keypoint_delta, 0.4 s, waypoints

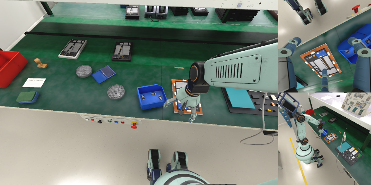R 205 520 240, 0 100 1, -47 -1 88, 136, tips 0 -76 147, 66 38 146, -66 38 147. Base. Head 5 58. Camera 636, 0 85 53, 100 0 0

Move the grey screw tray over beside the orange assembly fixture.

R389430488515500515483500485i500500500m501499500 B500500500
